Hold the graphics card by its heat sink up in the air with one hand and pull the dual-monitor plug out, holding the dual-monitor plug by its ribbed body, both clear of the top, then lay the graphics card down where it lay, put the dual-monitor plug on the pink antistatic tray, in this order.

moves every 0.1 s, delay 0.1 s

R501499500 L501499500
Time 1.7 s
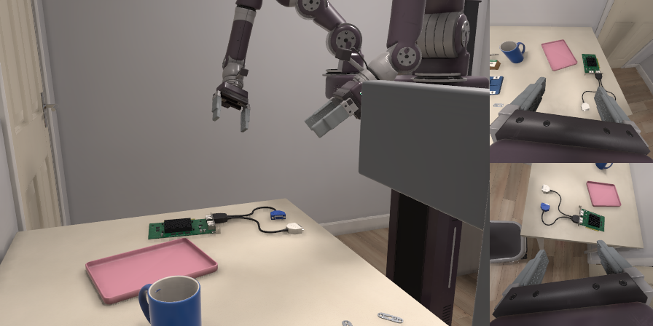C514 R486559578496575434420459457094e514451615 L532546479421561500501502600094e592445493

R501501500 L501501500
R501506500e500507500 L501506500e500507500
R501512500e501514500 L501512500e500514500
R501518500e501519500 L501518500e500519500
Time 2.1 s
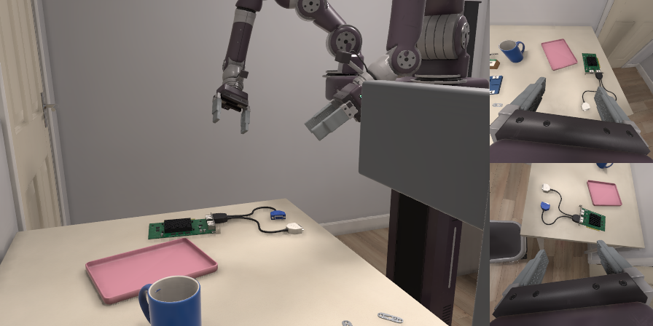C514 R486563578496575434420459457094e514455615 L532549479421561500501502600094e592448493

R501522500e498523500 L501523500e499523499
R501525500e497525500 L501526500e498526497
R501524500e498524500 L501524501e498524498
R501521500e500522500 L501520500e500521500
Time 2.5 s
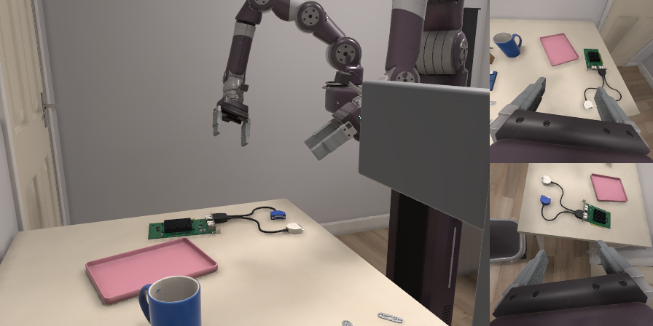C514 R486574578496575434420459457094e513465615 L532561479421561500501502600094e591459492

R501521501e500522500 L502520500e500522500
R501520501e500521500 L502520500e500522500
R501519500e500520500 L501520500e500521501
R501519500e500520500 L501520500e500521500
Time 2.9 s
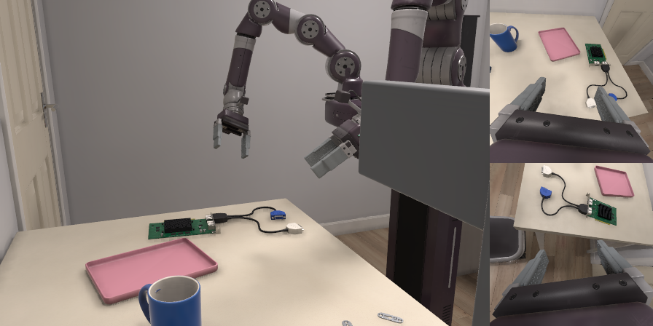C514 R486584578496575434420459457094e513475615 L532571479421561499501502600094e591468492

R501519500e500520500 L501519501e500520500
R501518500e500520500 L501518500e500519500
R501518500e500519500 L501518500e500519500
R501518500e500519500 L501518500e500519500
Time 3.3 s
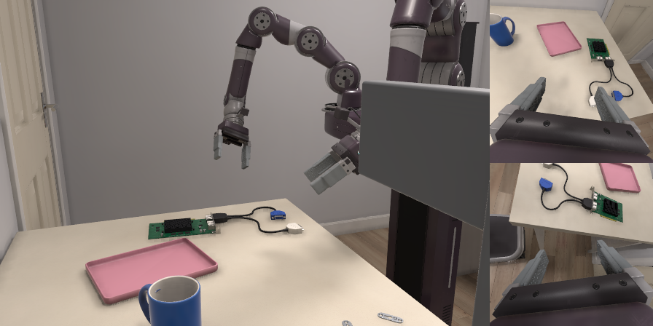C514 R486592578496575434420459457094e513484615 L532579479421561499501502600094e591477492

R501514500e502516499 L501514500e502516502
R501507500e504510499 L501508500e503510503
hold
hold
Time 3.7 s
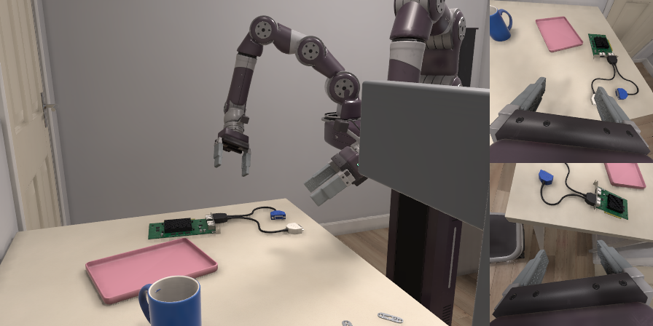C514 R486596578496575434420459457094e515488615 L532583479421561499501502600094e592481494

R501500500
hold
hold
R499500498501505498484 L501498501499501500468
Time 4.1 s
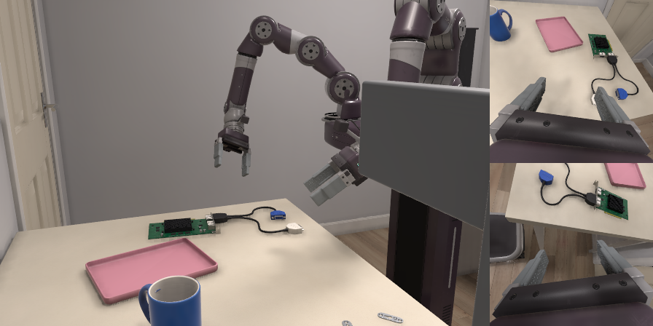C514 R486596578496575434420459457094e514488615 L532583479421561499501502600094e592481493

R497500495503511495500 L501497501497503500500
R493501491505520491500 L500496501494506499500
R488501488506528487500 L500495501492508499500
R487501486505533486500 L500494501491508499500
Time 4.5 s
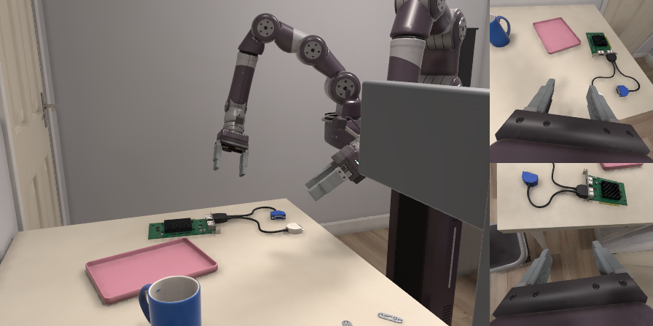C514 R482597573488582444404476486078e516486609 L532581480422562501511512599062e593480495

R488501486505534488500 L500494501491508499500
R489501486505535489500 L500494502491509498500
R488501486504536491500 L500493502491509498500
R488501486502536493500 L500493502491509499500
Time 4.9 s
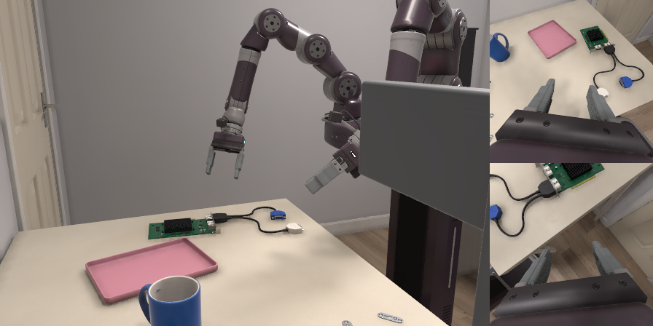C514 R477598567477588458406490532078e518484598 L532579480423564502522524595062e594477497

R489500486501536494500 L500494502491509499500
R489500486500536495500 L500494502492509499500
R489500486500535496500 L500494502492509499500
R491499488499529498500 L500495502493507499500
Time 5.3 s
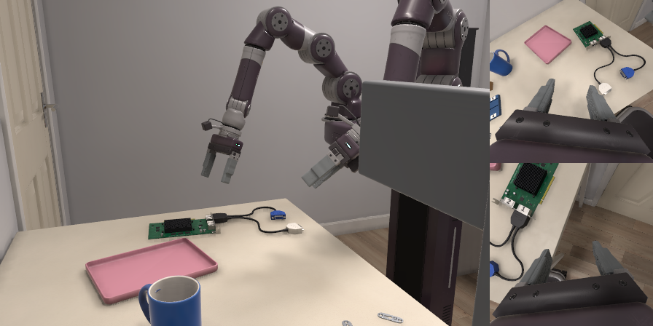C514 R472599561466591475436497577078e522484587 L531576481425566504536535587062e596476499

R494499491499522500500 L500496502495505500500
R495499493499519500500 L500496502496505500500
R495499490498519500500 L500495502495505500500
R491500481498520501500 L500495502494507499500
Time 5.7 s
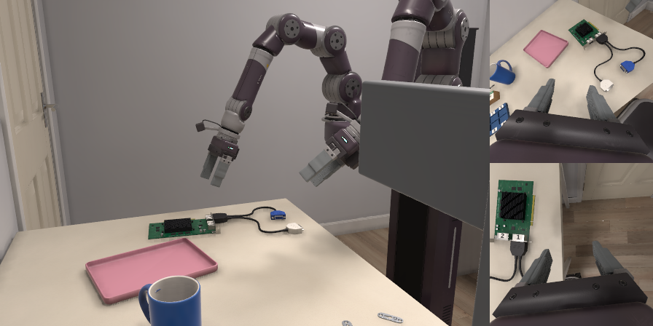C514 R469599555459590487468499595078e530491585 L531575481426567505544543579062e596475501

R485502471499519501500 L499495502492509499500
R481503458499511501500 L499494501492509499500
R479504448 L499494502492509499500
R479504445 L500494503492510500500
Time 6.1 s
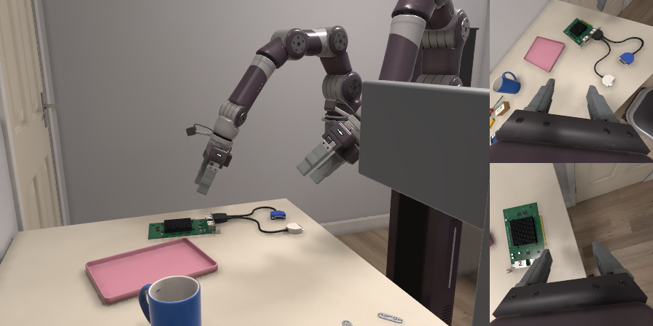C514 R462601539457590492482500598078e529503574 L530573482428569506554550568062e597473502

R481505446 L500493503492510500500
R484506448 L500494502492509499500
R487507455 L500495502493507499500
R490507469 L500496502496505500500
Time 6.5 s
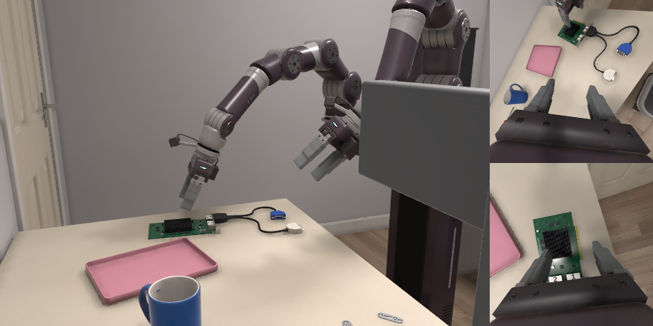C514 R454604514457590493482499598078e524517561 L530570483429570508563557553062e598471504

R494505483 L501497502497504500500
R497503493
hold
hold
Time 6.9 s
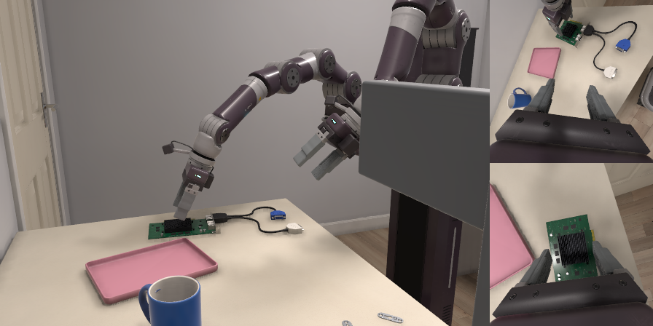C514 R453605511457590492481500598078e523522558 L530570483430571508564558550062e599471504

R500499501500500500500 L500499501
hold
hold
L501498502
hold
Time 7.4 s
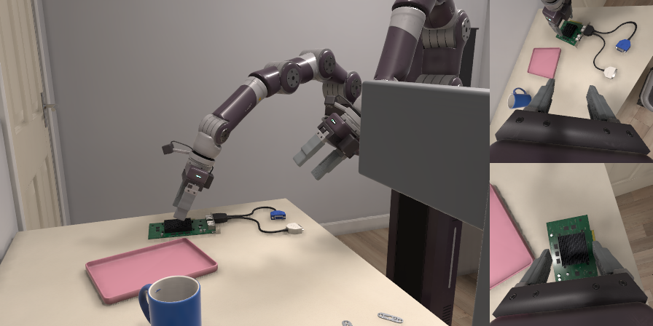C514 R453605511457590492482500598078e523523558 L530570483430571508564558550062e599471504

hold
R500500501
R498503501
R496506502
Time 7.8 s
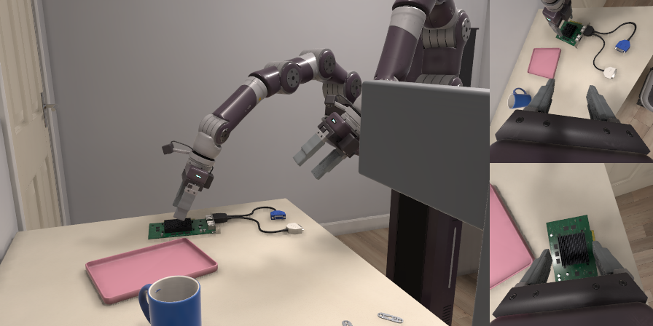C514 R453606511457590492481500598078e523524558 L530570483430571508564558550062e599471505

R494511501
R493515501499500500500
R493514501
R495510500
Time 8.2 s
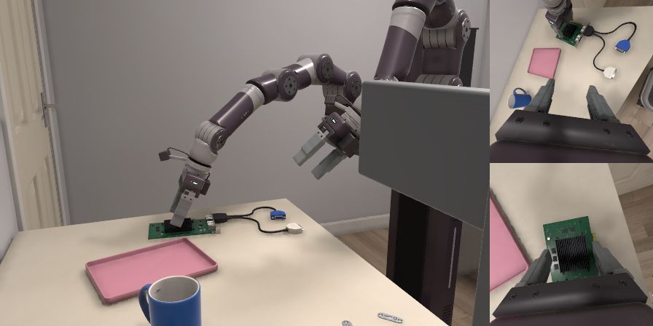C514 R449612511457590492482500598078e521531558 L530570483430571508564558550062e599471505

R497506499
R498504500
hold
R500501501
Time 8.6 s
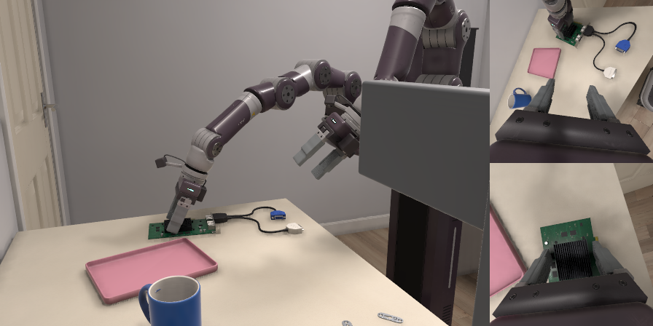C514 R448614511457590492482500598078e520534558 L530570483430571508564558550062e599471505

R500501501500500500460
R500501501500500500460
R501501501499500500460
R501501501499500500490
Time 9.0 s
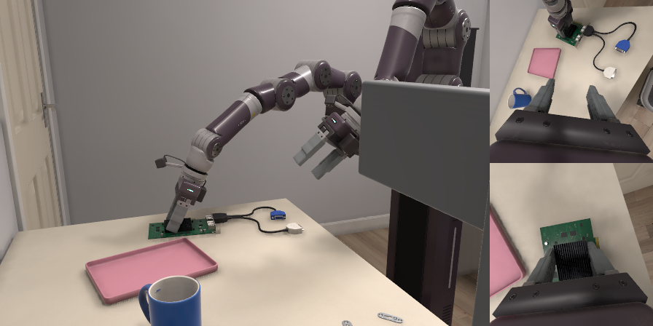C514 R448614511457590492482500598061e520534558 L530570483430571508564558550062e599471504

R501501501500500500490
R501501501500500500490
hold
hold
hold
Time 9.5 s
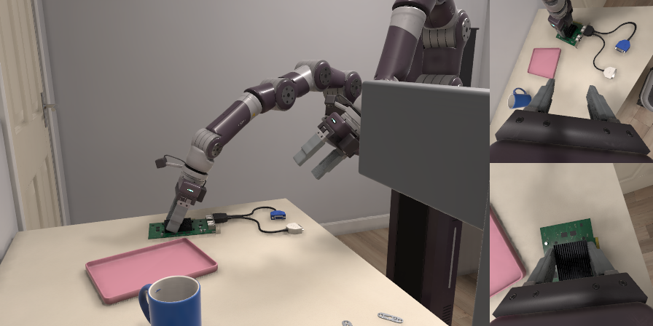C514 R448614511457590492482500598061e520534558 L530570483430571508564558550062e599471505

hold
R501496501 L499497502497504500500
R501488501 L499494503492509500500
R502473501e500494500 L498490505486517499500e500492502
R504461501500501500500 L498485506480525499500
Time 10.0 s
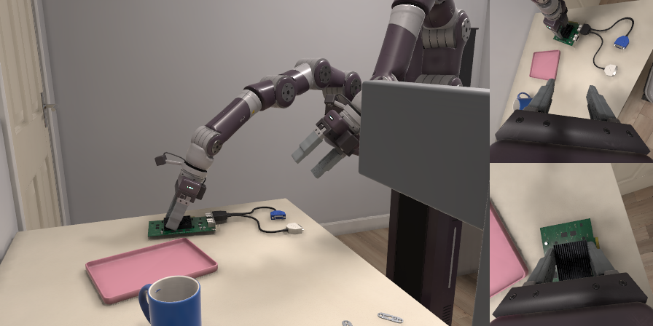C514 R448607511457590492482500598061e521531559 L529566484432573510573564526062e599469506

R506451503500507500500 L498483506478528500500
R510447505500514499500 L498483507479529500500
R513445506500518499500 L497483507479529500500
R518447507500521499500 L496484507479529501500
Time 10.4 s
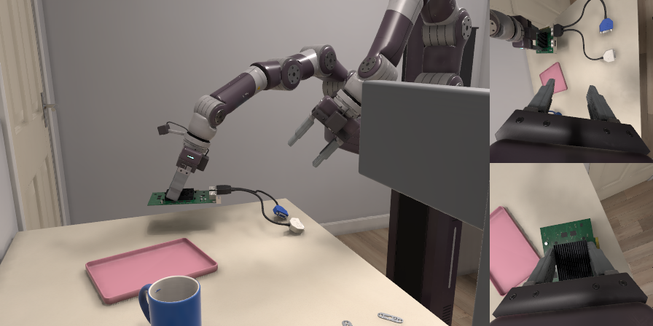C514 R453585513456590501503501600061e525516559 L528559487438577514572563471062e601465509

R524450507500522499500 L496484508481530502500
R530453507501523499500 L496484508481530502500
R538459507501523499500 L496484508481530502500
R543466507500522499500 L496484509482531502500
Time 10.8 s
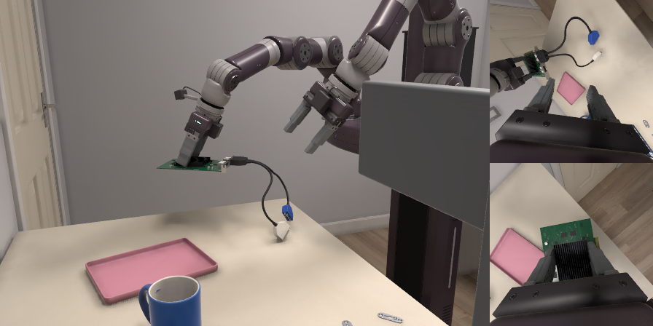C514 R464568515457589514533501595061e533503558 L526553490443580519549551430062e602463511

R542476506500519499500 L495485510483531502500
R538485506501516498500 L494486511483531503500
R527493504501512498500 L493487511484531504500
R517497503500507499500 L492489512484532504500
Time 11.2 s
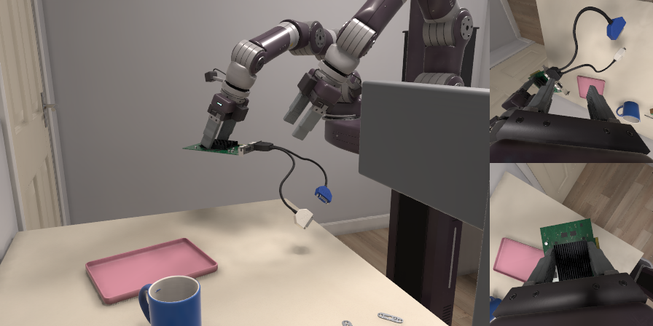C514 R480561517462589524554500584061e541496558 L523547494450583523506530405062e601463512

R508498502 L491493513485532504500
R504498501 L491497515486532505500
R502498501500501499500 L492502513487530505500
L493506510489526505500
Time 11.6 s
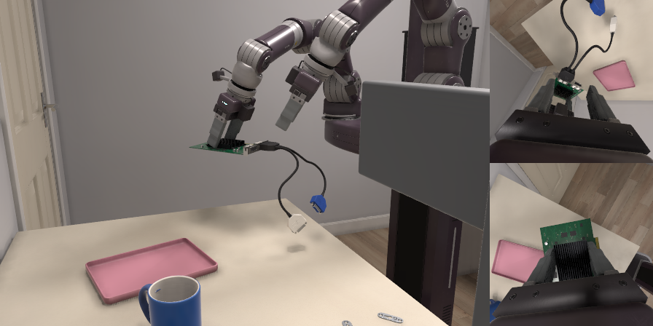C514 R482561518463589525557500582061e542496558 L519547499457586528453505412062e598464512

R501498501499500499500 L493508508493517503500
L495509506497507501500
L498505504
R501499501
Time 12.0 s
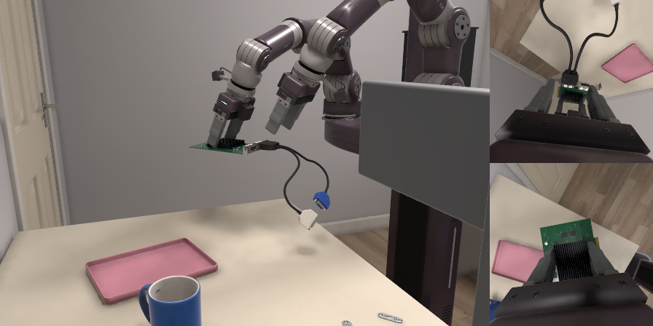C514 R481561518463590525556500583061e542495558 L516550501459587528444501417062e594466511

hold
L501499501
hold
hold
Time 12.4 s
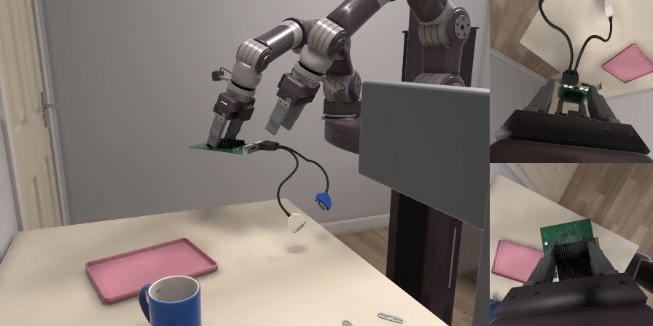C514 R481561517463590525556500583061e542495558 L517550501459587528444501417062e594465512

R502498501
R502497502
hold
hold
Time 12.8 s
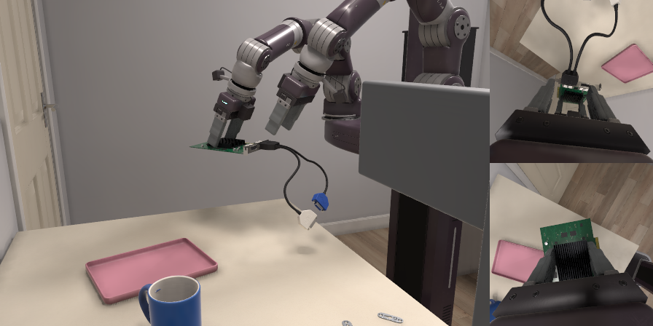C514 R482561518463590525556500583061e542495559 L517550501459587528444501417062e594465512

hold
hold
hold
R501499501499500499500
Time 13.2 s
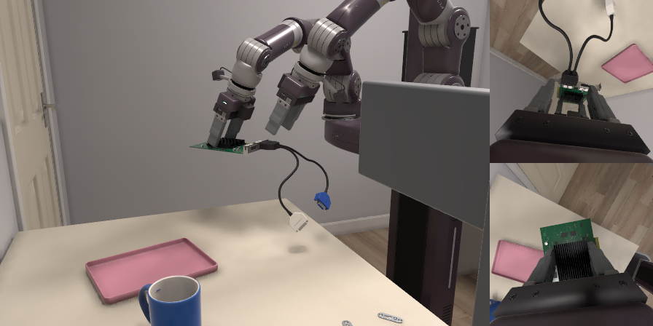C514 R482561518463590525556500583061e542495559 L517550501459587528444501417062e594465512

hold
hold
hold
hold
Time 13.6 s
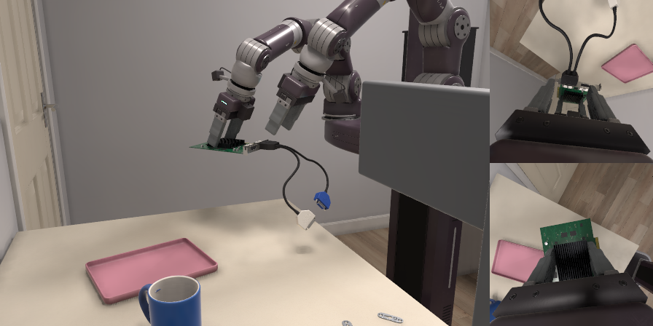C514 R482561518464590525556500583061e542495559 L517550501459587528444501417062e594465512

hold
hold
hold
hold
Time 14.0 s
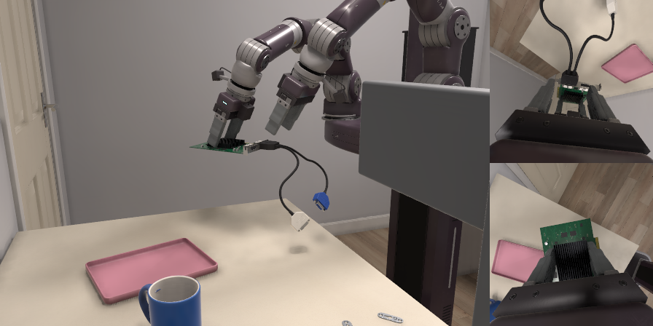C514 R482561518464590525556500583061e542495559 L517550501459587528444501417062e594465512

hold
hold
hold
hold
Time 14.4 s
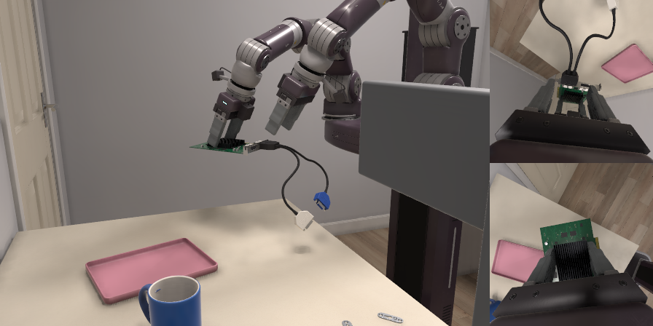C514 R482561518464590525556500583061e542495559 L517550501459587528444501417062e594465512

hold
hold
hold
hold
